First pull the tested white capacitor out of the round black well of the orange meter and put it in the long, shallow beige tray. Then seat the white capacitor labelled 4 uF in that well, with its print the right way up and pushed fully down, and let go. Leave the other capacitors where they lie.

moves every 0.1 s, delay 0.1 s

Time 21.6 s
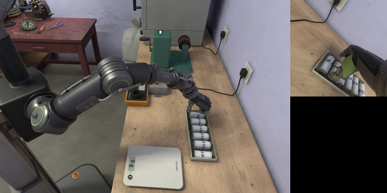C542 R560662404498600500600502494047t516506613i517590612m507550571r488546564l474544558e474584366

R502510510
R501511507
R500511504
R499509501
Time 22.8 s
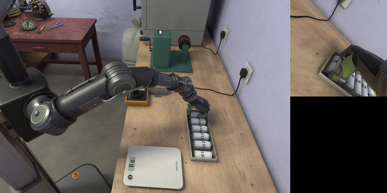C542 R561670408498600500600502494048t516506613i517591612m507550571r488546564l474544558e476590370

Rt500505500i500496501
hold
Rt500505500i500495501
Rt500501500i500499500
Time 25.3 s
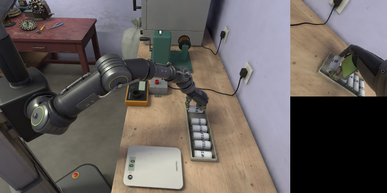C542 R556659409498600500599502487043t516510613i517588612m507550563r488547557l474545552e473583369

R459498515500521500500
R459499515500522500500
R459500515500521500500
R459500516500521501500e482498520
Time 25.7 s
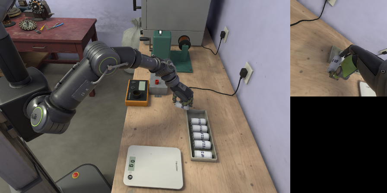C542 R541659415499600501591501459043t516510613i517588612m507550563r488547557l474545552e463578379

R459500516500521501500e484500518
R462502515500520501500e487503516
R471508512499514500500e492506514
R481514508499509500500e497509512
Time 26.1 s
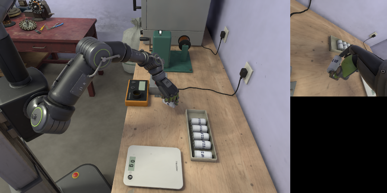C542 R525660421499600501576502436043t516510613i517588612m507550563r488547557l474545552e456577387

R490519503500504501500
R496521501
R499517500
R499511500500500500500
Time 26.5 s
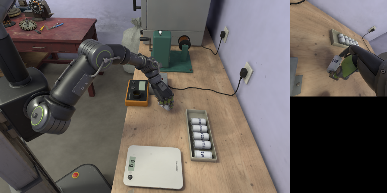C542 R522668422499600501573502432043t516510613i517588612m507550563r488547557l474545552e456581390

R499506500
R499503500
hold
hold
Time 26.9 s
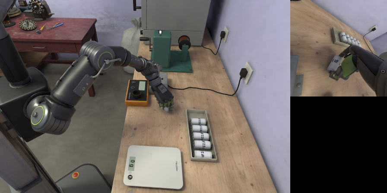C542 R522671423499600501573502431043t516510613i517588612m507550563r488547557l474545552e457583391

Rt502506500i500496500
Rt501502500i500499500
Rt500499500i500501500
Rt499498500i500501500
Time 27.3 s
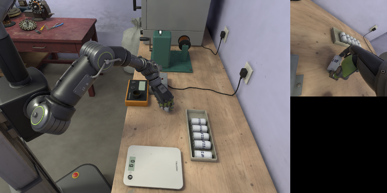C542 R522671423499600501573502432044t517509613i517589612m507550563r488547557l474545552e457583391

Rt499498500i500501500
Rt499497500i500501500
Rt500496500i500503499
Rt500498500
Ri500504499m500500504r500500502l500500501
hold
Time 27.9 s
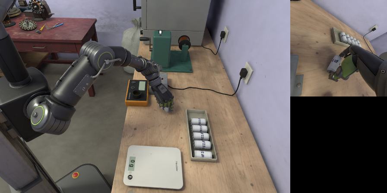C542 R522671422499600501573502431049t516505613i517590612m507550563r488547557l474545552e457583391

Rm500500504
Rt500499500m500500503r500500502l500498503
Rm500500503
R498496500m500500503r500499504l500499504
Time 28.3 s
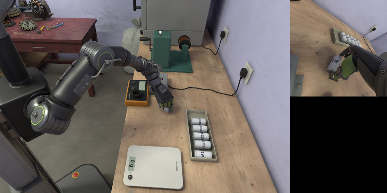C542 R522671423499600501573502432050t516505613i517593611m507550568r488547559l474544554e457583392

R498492500l500500503
R499486500501497500500r500500503
R500484499503493500500
R501487498507485500500r500500501
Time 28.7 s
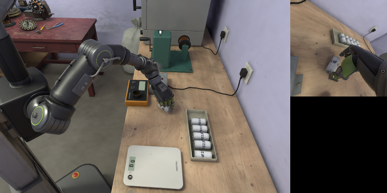C542 R522667423499600502575502434051t516504613i517593611m507550570r488546563l474544558e456581391

R501491496510477500500
R501495496513471499500
R501498496514468500500e506480463
R502500496515467500500e514487457
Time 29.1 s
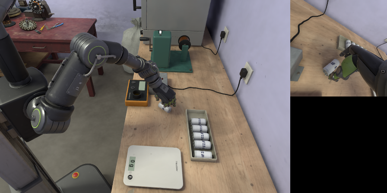C542 R523665422496599516592510463051t516504613i517593611m507550570r488546564l474544558e454572382

R503500496515466500500
R502500496515467500500
R502500497514467500500
R503501498514469500500e538538423
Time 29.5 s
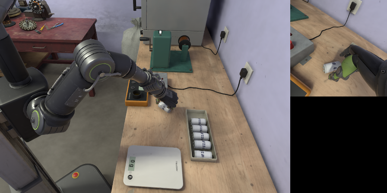C542 R524665421484594531598513512051t516504613i517593611m507550570r488546564l474544558e463569362

R503501498513472500500
R503501498512473500500e525567435
R504500498512471500500
R505500495512474500500
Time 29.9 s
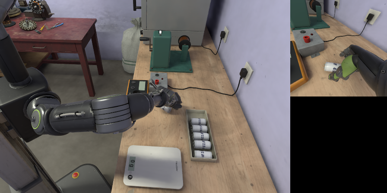C542 R525665421470588537585507552051t516504613i517593611m507550570r488546564l474544558e476589333

R504500494510480500500
R501499497507488500500
R499499500503494500500
hold
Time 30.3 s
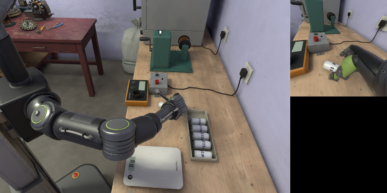C542 R526665419460583539570500572051t516504613i517593611m507550570r488546564l474544558e479606326

hold
hold
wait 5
R499502501t500504500i500495501
R499504501t500510500i500490502
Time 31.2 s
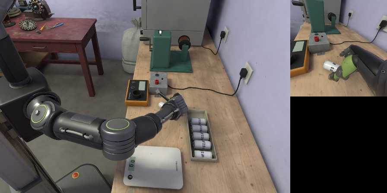C542 R526665419459583539569500572051t516504613i517593611m507550570r488546564l474544558e479606326

R499508501t500511500i500489502
R500511500t500510500i500495501
R500513500t500502500i500496500
R500512500t501514498i501484500m500500499r500500498l500500499
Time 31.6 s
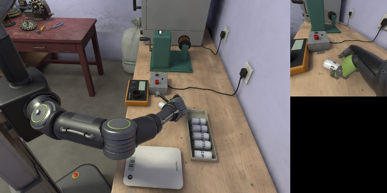C542 R526669420459583538569500573035t516515613i517583613m507550570r488546564l474544558e480607327

R499511500t500501500i499500500m499500500r499500500l500500501
R499510500t500501500i500502500r500500501l500500501
R499507500i499508500m500500501r500500501
hold
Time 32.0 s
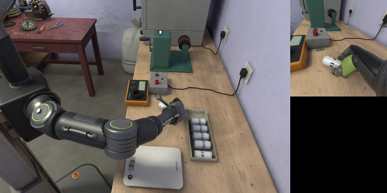C542 R526674420459583538569500573027t516520613i517577613m506550570r488546563l474544558e480609329

R499500501
hold
Ri500501500
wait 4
R499499499
hold
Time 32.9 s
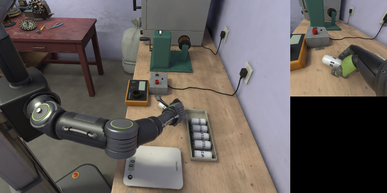C542 R526675420459583539569500572030t516519613i517581613m507550571r488546564l474544559e481609329

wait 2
Rt500503500i500497500
Rt500505500i500495500
Rt500505500
Rt500505500
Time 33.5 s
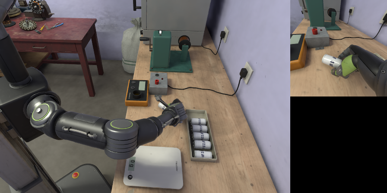C542 R526675419459583539569500572026t516521613i517578613m507550571r488546564l474544559e481609329

Rt500504500i500499500
Rt500504500
Rt500504500i500504500
Rt500504500
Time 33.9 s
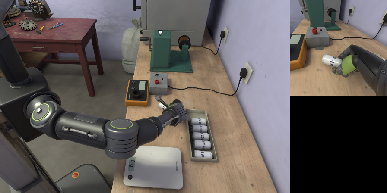C542 R526675419459583539569500572020t516526613i517576613m507550571r488546564l474544559e481609329

Rt500504500
Rt500504500i499502500
Rt500504500i499502500
Rt500504500
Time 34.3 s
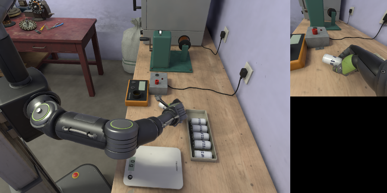C542 R526675419459583539569500572018t516531613i517580613m507550571r488546564l474544559e481609329

Rt500504500
Rt500504500
Rt500501499i500498500l500500499
Rt501505498i501493500m500500498r500500498l500500498
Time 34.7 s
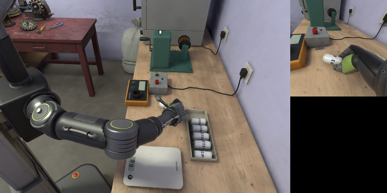C542 R526675419459583539569500572015t516534614i517582613m507550571r488546564l474544559e481609329

Rt501506497i501492500m500499497l501500498
R499497501r500500497l501500498
R499494501i500495500m500500497l501500498
R499490500m500500497r500500498
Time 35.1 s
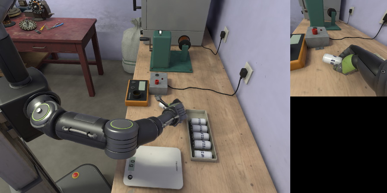C542 R526675419459583539569500572014t516534613i517579613m507549568r488546562l475544556e481609329

R499486500r500500498l500500498
R498481500t501506499m500500497r500500498l500500498
R498478500
R499480500m500500498r500500498l500500499
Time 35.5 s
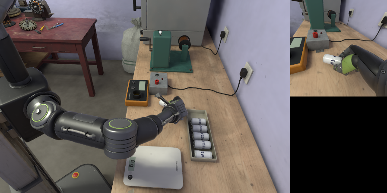C542 R526670420459583539569500572014t516535613i517579613m507549565r488546559l475544554e480608328

R499486500
R499492500
hold
R499498500
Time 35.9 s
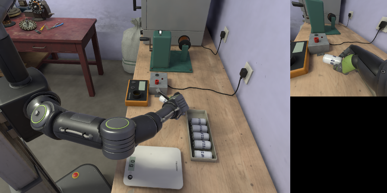C542 R526664419460583539569500572014t516535613i517579613m507550563r488546558l475544553e479606327

hold
hold
R499494500
R499489500
R498481500
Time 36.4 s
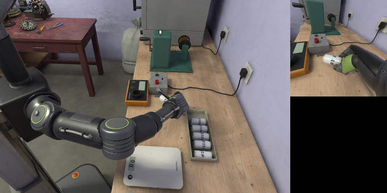C542 R526662419460583539569500572014t516535613i517579613m507549563r488546558l475544553e479605326

R497475501
R495472502498499497500
R490473504496498494500
R481478509492497488500
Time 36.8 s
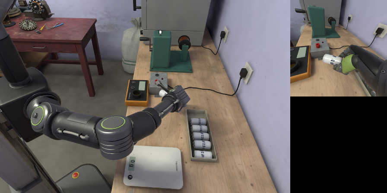C542 R525653420461584537569499573014t516535613i517579613m507549563r488546558l475544553e478602325

R472484512488496483500e493479499
R465488515484495478500e492472505
R463490516483494476500e490464512
R462491516483494476500
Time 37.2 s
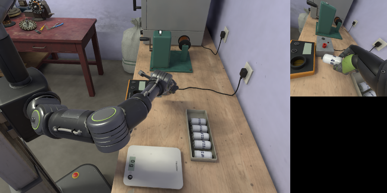C542 R515647424483597519564496577014t516535613i517579613m507549563r488546558l475544553e475594325

R463492516483494476500
R462493516483494476500
R462494516483494476500e477460539
R463494515483495476500e475467541
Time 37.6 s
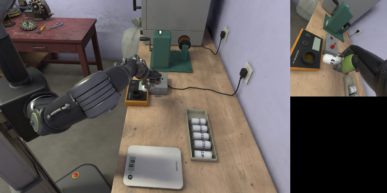C542 R501644430516599496555495583014t516535613i517579613m507549563r488546558l475544553e468575336

R465495514484495478500
R471499512487495482500
R479503509491496487500
R488505505495498493500
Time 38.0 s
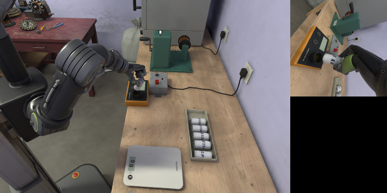C542 R489643434545587479548497588014t517535613i517579613m507549563r488546558l475544553e458564352

R495505502
R499503500499500500500
hold
R499500500500500500500
